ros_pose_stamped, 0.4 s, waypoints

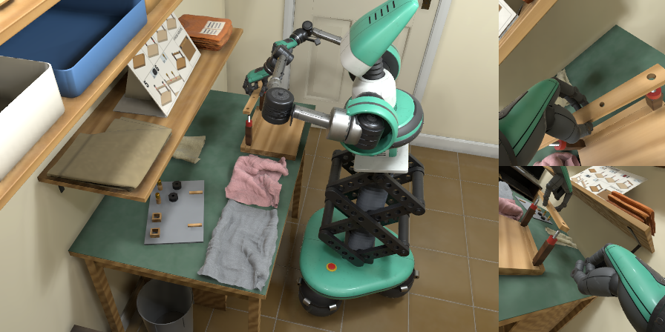R 477 -418 163, 31 41 -86, 53 68 51, 0, tips 35 65 102, 20 42 64, 5 40 64, -10 38 59, -22 37 55. L 505 -122 200, 1 0 -100, -100 0 -1, 24, tips 15 -26 125, 24 -65 126, 6 -65 125, -10 -42 56, -21 -41 55. Base. Camera 133 1469 1286, 18 -72 -67, -97 -25 0
right_pose: {position: {x: 0.4774, y: -0.4176, z: 0.1631}, orientation: {x: 0.312, y: 0.912, z: 0.252, w: 0.083}}
right_gripper: {position: 0.0000}
right_thumb: {thumb_x: 0.0350, thumb_y: 0.0653, thumb_z: 0.1020}
right_index: {index_x: 0.0203, index_y: 0.0422, index_z: 0.0638}
right_middle: {middle_x: 0.0053, middle_y: 0.0403, middle_z: 0.0640}
right_ring: {ring_x: -0.0097, ring_y: 0.0379, ring_z: 0.0592}
right_little: {little_x: -0.0216, little_y: 0.0373, little_z: 0.0549}
left_pose: {position: {x: 0.5048, y: -0.1224, z: 0.2001}, orientation: {x: -0.707, y: 0.707, z: -0.003, w: 0.004}}
left_gripper: {position: 0.0235}
left_thumb: {thumb_x: 0.0148, thumb_y: -0.0265, thumb_z: 0.1248}
left_index: {index_x: 0.0243, index_y: -0.0646, index_z: 0.1264}
left_middle: {middle_x: 0.0064, middle_y: -0.0655, middle_z: 0.1255}
left_ring: {ring_x: -0.0098, ring_y: -0.0423, ring_z: 0.0561}
left_little: {little_x: -0.0208, little_y: -0.0408, little_z: 0.0546}
base: {forward: 0.0000, left: 0.0000, turn_left: 0.000}

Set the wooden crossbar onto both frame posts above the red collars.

right_pose: {position: {x: 0.4773, y: -0.4174, z: 0.1633}, orientation: {x: 0.312, y: 0.912, z: 0.252, w: 0.083}}
right_thumb: {thumb_x: 0.0348, thumb_y: 0.0655, thumb_z: 0.1028}
right_index: {index_x: 0.0203, index_y: 0.0422, index_z: 0.0637}
right_middle: {middle_x: 0.0053, middle_y: 0.0403, middle_z: 0.0638}
right_ring: {ring_x: -0.0095, ring_y: 0.0373, ring_z: 0.0593}
right_little: {little_x: -0.0212, little_y: 0.0371, little_z: 0.0551}
left_pose: {position: {x: 0.5042, y: -0.1230, z: 0.1980}, orientation: {x: -0.707, y: 0.707, z: -0.004, w: 0.004}}
left_gripper: {position: 0.0088}
left_thumb: {thumb_x: 0.0157, thumb_y: -0.0391, thumb_z: 0.1218}
left_index: {index_x: 0.0233, index_y: -0.0581, index_z: 0.1248}
left_middle: {middle_x: 0.0061, middle_y: -0.0613, middle_z: 0.1238}
left_ring: {ring_x: -0.0099, ring_y: -0.0424, ring_z: 0.0556}
left_little: {little_x: -0.0201, little_y: -0.0408, little_z: 0.0550}
base: {forward: -0.0001, left: 0.0000, turn_left: 0.000}
